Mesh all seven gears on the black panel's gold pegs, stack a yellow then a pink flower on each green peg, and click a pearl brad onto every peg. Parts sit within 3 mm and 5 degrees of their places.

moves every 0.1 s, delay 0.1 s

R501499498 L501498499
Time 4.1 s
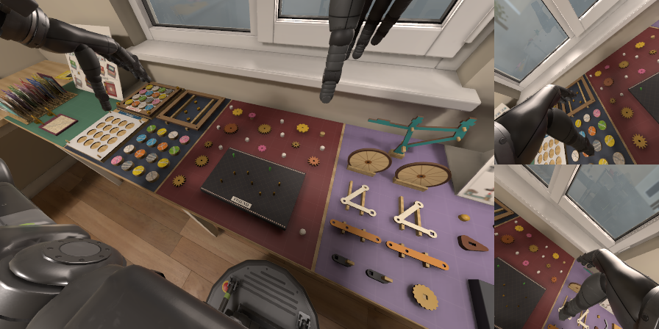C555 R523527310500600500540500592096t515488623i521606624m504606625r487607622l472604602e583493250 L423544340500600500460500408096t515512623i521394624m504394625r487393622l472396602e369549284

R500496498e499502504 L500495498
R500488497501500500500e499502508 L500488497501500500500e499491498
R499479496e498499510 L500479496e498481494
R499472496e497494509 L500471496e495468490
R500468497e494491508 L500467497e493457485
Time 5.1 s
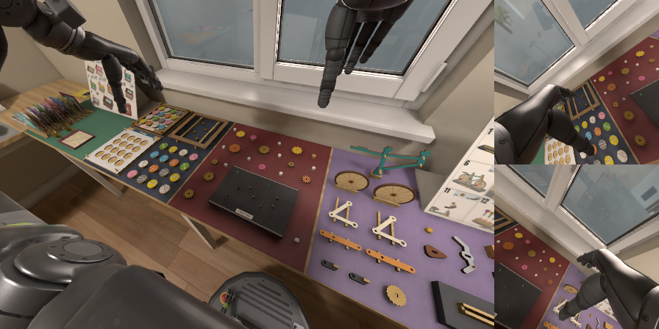C549 R528529320500600501541499591096t515488623i521606624m504606625r487607622l472604602e585509265 L429546351500600500459500409096t515512623i521394624m504394625r487393622l472396602e370541286

R502481500e495494506 L501480500e496464487
R502486500e496498507 L501484500500500500500e497471491
R501495500499500500500e496505508 L502493501
R501500501e496507507
hold
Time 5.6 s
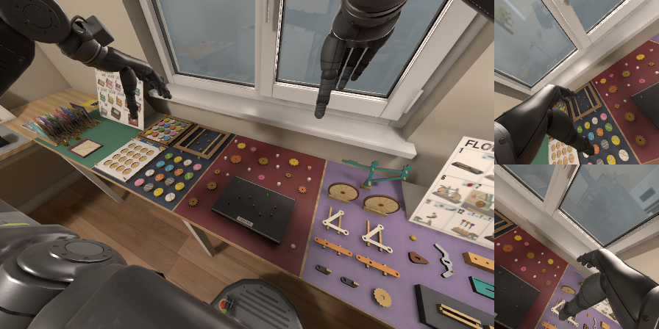C547 R530534325500600500541500591096t515488623i521606624m504606625r487607622l472604602e586519272 L431550356500600500459500409096t515512623i521394624m504394625r487393622l472396602e371538287

hold
hold
hold
Lm500501500
Li498500500m500515500r500508501l500501501
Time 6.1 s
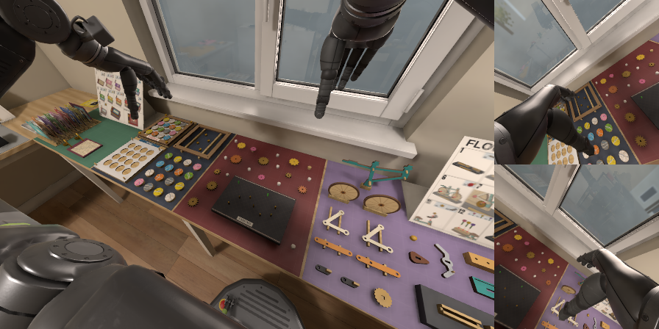C548 R531533325500600500541500591096t515488623i521606624m504606625r487607622l472604602e586519272 L431550356500600500459500409096t515512623i521394624m504394625r487393622l472396602e371538286

Li496500500m500547485r500538496l502520507
Li495500500m501555465r502563471l505552498
Lm502543453r502554450l507563471
Li498500500m502518464r502528451l505542452
Lr501505472
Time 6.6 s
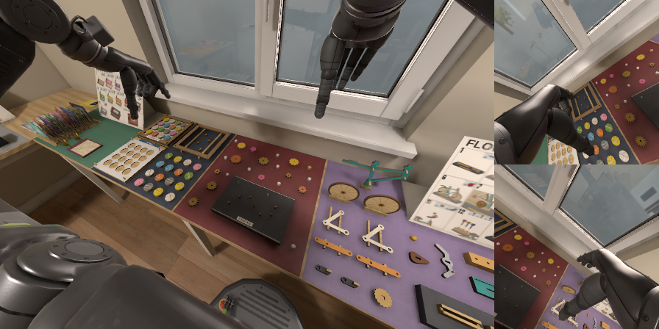C548 R531533325500600500541500591096t515488623i521606624m504606625r487607622l472604602e586519272 L431550356500600500459500409072t515512623i516396624m506455580r489460577l479462579e371538286

Lm501501494l500500482
L501499499r500500497
L501502498t500495501i500505501l501500498
L502508496t500489501i500511501r500500499
L504518494t500488501i500511501e509555523
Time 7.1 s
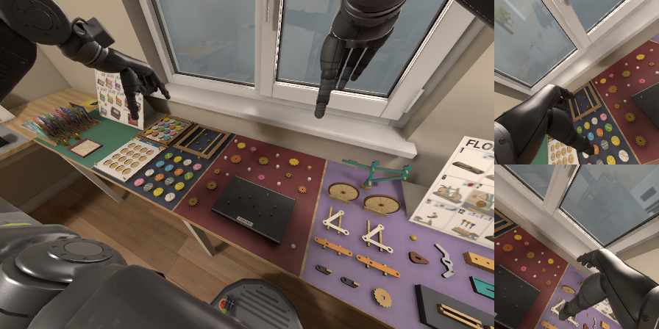C548 R531533325500600500541500591096t515488623i521606624m504606625r487607622l472604602e586519272 L431551355500600500459500409064t515507624i516400625m507456575r490460566l479461560e371543288

L505528492t500489500i499512496e517573529
L504536490t500490494i499513487e519573520
R501499499 L505545487t500488487i501513483e514564502
L505553483t501487487i501507493e508555484
L506558481499501501500t500488496i501508500m500500498r500500498l500500498e506553474
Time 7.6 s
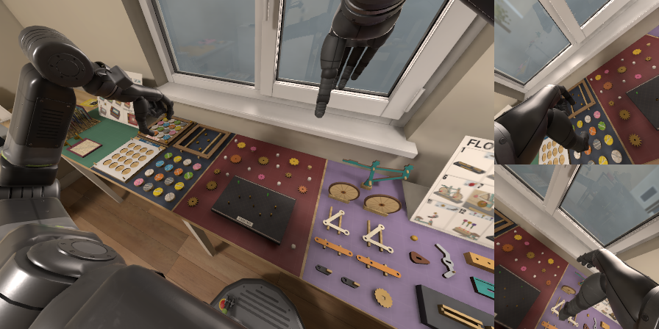C548 R530533325500600500541500591096t515488623i521606624m504606625r487607622l472604602e586518272 L433567351501600500459501409036t516489616i516420611m507456575r490460566l479461560e377569295

L506558481t500499495i500501497m500501500r500500499l500500499e509552470
L506557483t500498497i500502498e512551467
L506558483t501491495i501507497m500500498r500499498l500500498e513548461
L506558484t500501499i500499500m499500500r500500501l500500501e513542457
L506558483t500497500i501504498m500500498r500500499l500500499
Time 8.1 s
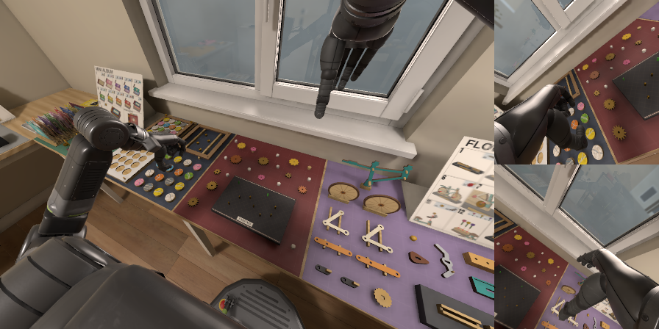C548 R531533325500600500541500591096t515488623i521606624m504606625r487607622l472604602e586519272 L435597343500600500458500409022t516479609i516427610m507457573r490460564l479461558e382595280

L506558483500501500500t500505498i500495498m500500502r500500502l500500502
L506557484t500504498i500496498
L506553485i499495499
L505547487
L504535490
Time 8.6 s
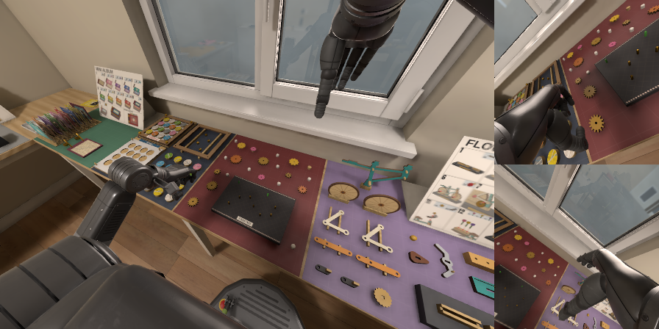C548 R530533325500600500541500591096t515488623i521606624m504606625r487607622l472604602e586519272 L438627335500600500457500410030t516484607i516422607m506457575r490460566l478461560e390611254

L503524493
L502514497
L501508499
hold
hold
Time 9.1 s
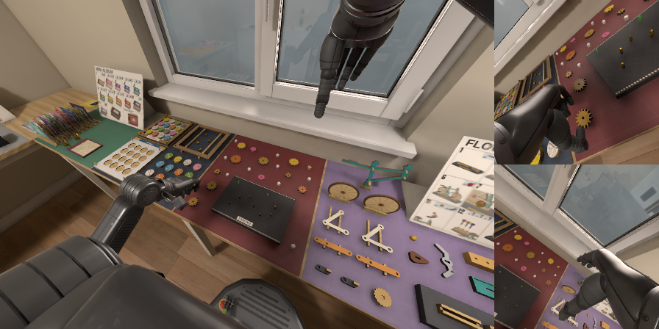C548 R530533325500600500541500591096t515488623i521606624m504606625r487607622l472604602e585519273 L438635333500600500457500409030t516485607i516422607m506457575r490460566l478461560e392613248

L501499499
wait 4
L501498500
hold
hold
L501498500
hold
hold
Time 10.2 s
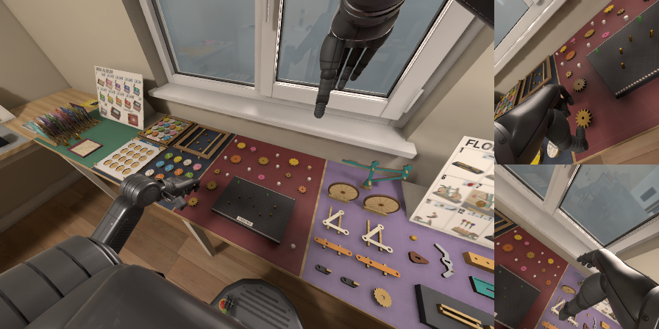C548 R530533325500600500541500591096t515488623i521606624m504606625r487607622l472604602e585519272 L438634333500600500457500409030t516485607i516422607m506457575r490460566l478461560e392613248

L500506499501501501500
L500513498
L500517498
L501515499
L501512500
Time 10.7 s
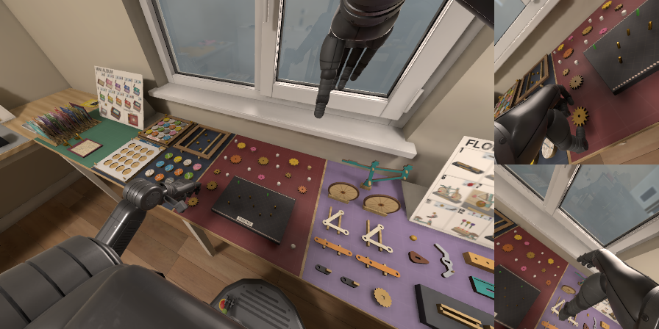C548 R530533325500600500541500591096t515488623i521606624m504606625r487607622l472604602e585519273 L438640333500600500457500410030t516485607i516422607m506457575r490460566l478461560e393613245

L501508500
L501504500
hold
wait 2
Lt501496499i501505500
L500500499
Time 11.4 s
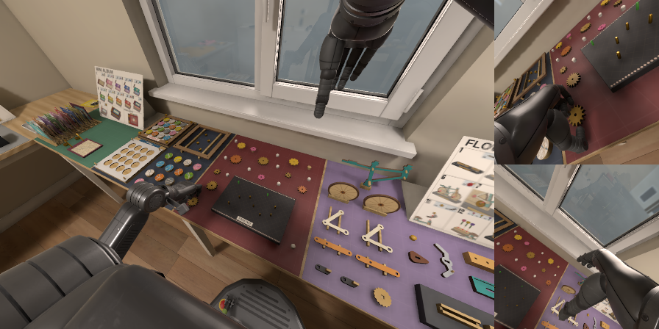C547 R530533325500600500541500591096t515488623i521606624m504606625r487607622l472604602e585519273 L438642333499600501457500410030t516484607i516422607m506457575r490460566l478461560e393614245

Li501505500
L501499500500499500500t500495500i500505500
hold
Lt500498500i500500501
Lt500500499i500502499m500500499r500500499l501500499
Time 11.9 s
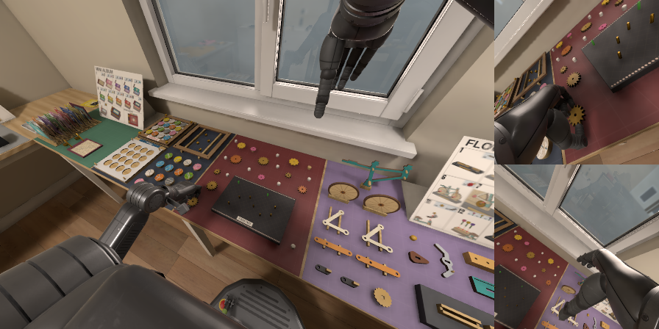C548 R530533325500600500541500591096t515488623i521606624m504606625r487607622l472604602e585519273 L438642333499600501458500409022t516479607i517428608m506457575r490460566l478461560e394614244

Lt500498499i500504499m500500497r500500497l501500497
L501495499
L502490499t501496499i501505499m500500497r500500497l501500497
L510486499500501500500m500500497r500500497l501500497
L521485498t500496499m500500497
